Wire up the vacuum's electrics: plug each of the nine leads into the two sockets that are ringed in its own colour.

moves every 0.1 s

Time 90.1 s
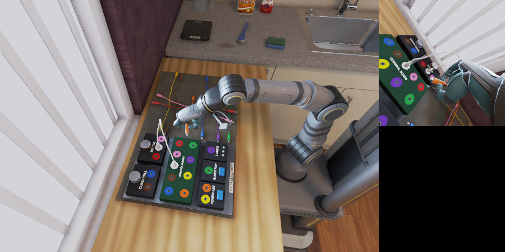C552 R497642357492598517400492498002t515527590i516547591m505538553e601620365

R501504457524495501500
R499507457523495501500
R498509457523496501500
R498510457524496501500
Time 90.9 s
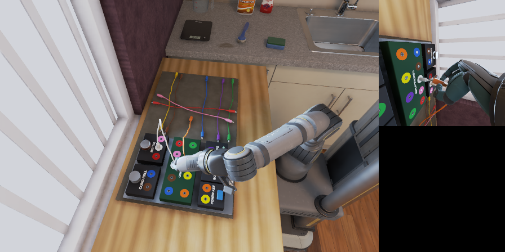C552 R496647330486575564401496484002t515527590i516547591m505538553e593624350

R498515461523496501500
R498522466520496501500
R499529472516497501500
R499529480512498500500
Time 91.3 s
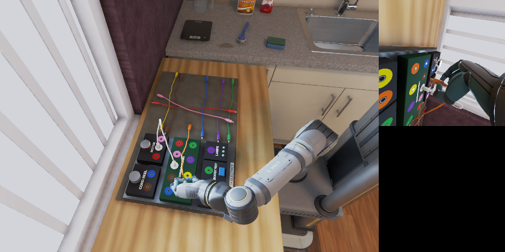C552 R495654319483559579402499480002t515527590i516547591m505538553e589629340

R499524487508498500500
R499515494504499500500
hold
hold
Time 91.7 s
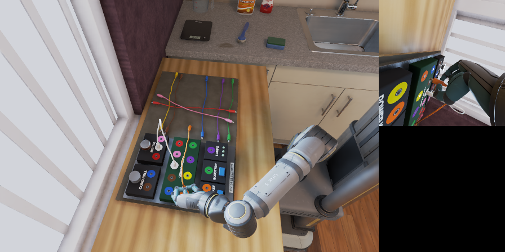C552 R495659316482555582402500479002t515527590i516547591m505538553e588631337

hold
R500500501
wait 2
R500502501
R500505501501500501500
R499507501501500502500
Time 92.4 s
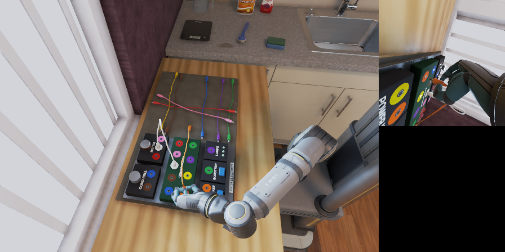C552 R495660316482555582402500479002t515527590i516547591m505538553e588631337

R499507501501500502500
R499506501
R500505501
R500504501
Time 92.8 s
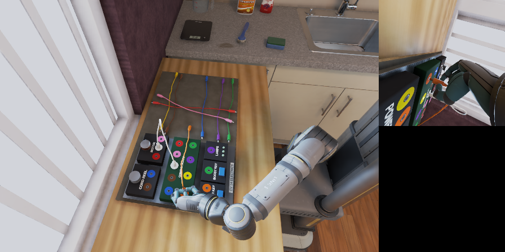C552 R495662316481554582402498479002t515527590i516547591m505538553e588631336

R500503501
R500503501
R500503501
Rt501507497i502493497
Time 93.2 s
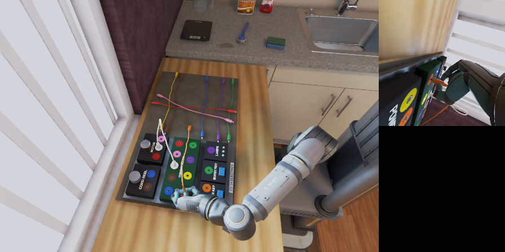C552 R495663316481554582402498479002t514528590i516547591m505538553e588631336

Rt501508496i502492496
Rt501510495i501491495
Rt502511495i501489494
Rt502512494i502488492
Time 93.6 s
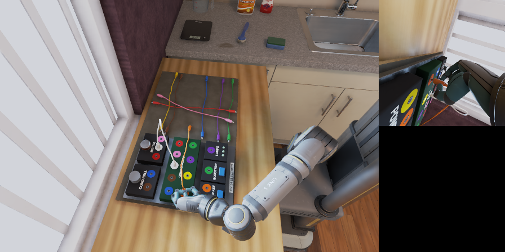C552 R495663316481554582402498479002t514528590i515547591m505538553e588631336

hold
Rt503518490i504483488
R501501502t504520488i505481486
Rt504521487i505480485
R501503502
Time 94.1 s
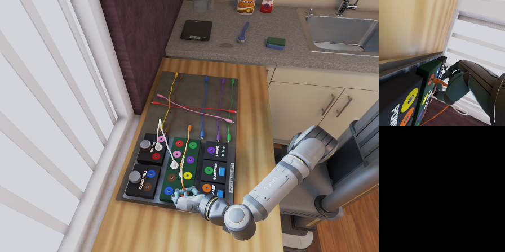C552 R495663316481554582402498479001t514529590i515547592m505538553e588631336

R501504502i505479484
R501505502
R501506502
R501507501
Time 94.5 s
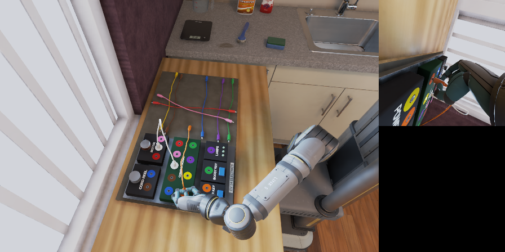C552 R495664317481554582402498479001t514529590i515547592m505538553e588631336

R501507501
R500508501
R500509501
R500510501
